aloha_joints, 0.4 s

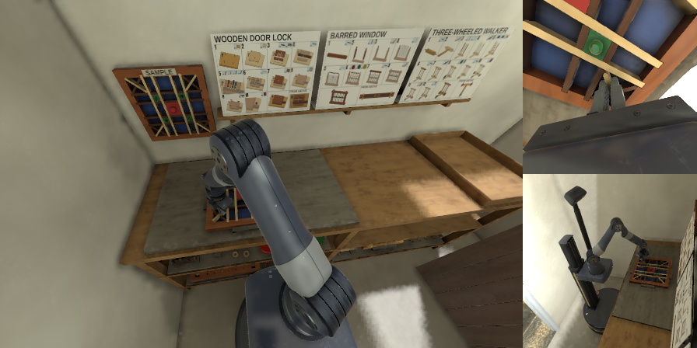R joints -33 51 86 3 43 75, 450 260 58, -3 3 -100, -71 -71 0, 7. Torso joints 545. Base. Head -8 48. Camera 19 143 769, 66 -10 -74, -15 -99 0
[-0.569, 0.899, 1.506, 0.056, 0.746, 1.313, 0.06, 0.545, 0.000, 0.000, 0.000, -0.148, 0.836]

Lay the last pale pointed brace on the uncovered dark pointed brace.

[-0.594, 0.903, 1.511, -0.004, 0.729, 1.389, 0.00, 0.545, 0.000, 0.000, 0.000, -0.148, 0.836]
